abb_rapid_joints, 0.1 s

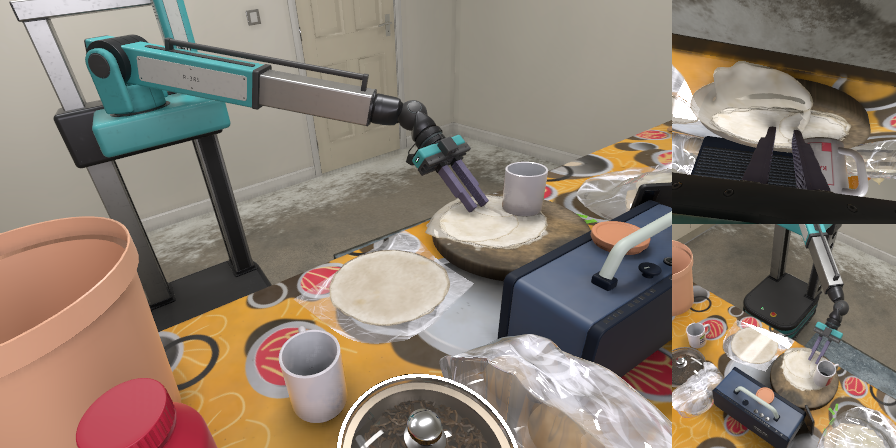R joints -50 75 263 -52 -47 -105, 749 590 803, 79 4 -61, -4 100 2, 25. Torso joints 649. Camera 1330 -21 1246, -79 35 -50, 47 87 -12
MoveAbsJ [-49.9,75.1,263.3,-51.9,-47.3,-104.6], vmax, fine, tool0;
g_MoveTo 25.2;
Set_torso [649.4];

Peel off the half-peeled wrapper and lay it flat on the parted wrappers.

MoveAbsJ [-49.9,74.9,264.3,-51.9,-47.2,-104.4], vmax, fine, tool0;
